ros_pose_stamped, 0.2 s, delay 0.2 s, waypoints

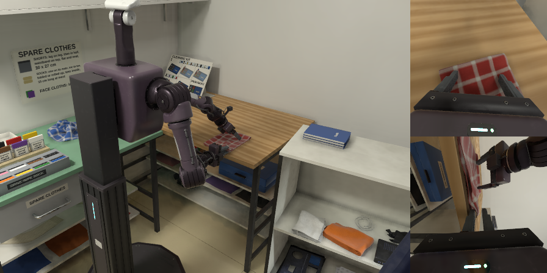R 547 -146 823, 100 -4 -9, 9 0 100, 16. L 738 -66 819, 63 -23 -74, -35 -94 0, 96. Base. Camera -770 -1034 1661, 71 55 -43, 62 -78 2
right_pose: {position: {x: 0.5466, y: -0.1455, z: 0.8229}, orientation: {x: 0.530, y: 0.513, z: 0.468, w: 0.487}}
right_gripper: {position: 0.0158}
left_pose: {position: {x: 0.7375, y: -0.0657, z: 0.8194}, orientation: {x: 0.919, y: -0.164, z: 0.354, w: 0.061}}
left_gripper: {position: 0.0957}
base: {forward: 0.0000, left: 0.0000, turn_left: 0.000}

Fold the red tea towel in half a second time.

right_pose: {position: {x: 0.5353, y: -0.1443, z: 0.8289}, orientation: {x: 0.561, y: 0.543, z: 0.433, w: 0.451}}
right_gripper: {position: 0.0257}
left_pose: {position: {x: 0.7385, y: -0.0659, z: 0.8199}, orientation: {x: 0.920, y: -0.164, z: 0.350, w: 0.060}}
base: {forward: 0.0007, left: -0.0003, turn_left: 0.000}
